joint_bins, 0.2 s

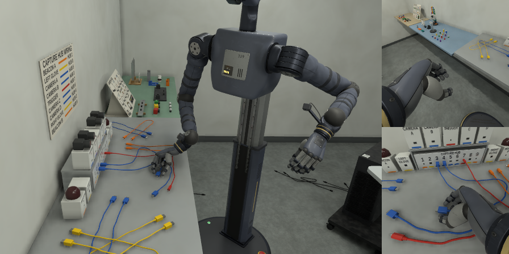R joints -10 24 -46 100 -44 -72 147, 391 -183 14, 58 21 -79, 35 -94 0, 15, tips 15 25 124, 15 69 125, 6 42 71, -10 39 63, -21 38 57. L joints -65 28 47 137 73 -44 18, 265 371 241, 19 -49 -85, -93 -36 0, 30, tips 15 -24 124, 21 -69 125, 4 -69 125, -12 -70 122, -27 -72 109. Torso joints 908. Base. Camera 1240 690 776, -71 -58 -40, -65 76 5

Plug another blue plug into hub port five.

128 128 128 128 128 128 128 40 128 128 128 128 128 128 128 128 129 128 128 128 129 128 129 128 128 128 128 128 128 128 79 128 128 128 128 128 128 128 128 128 128 128 128 128 128 128 128 128 128 128
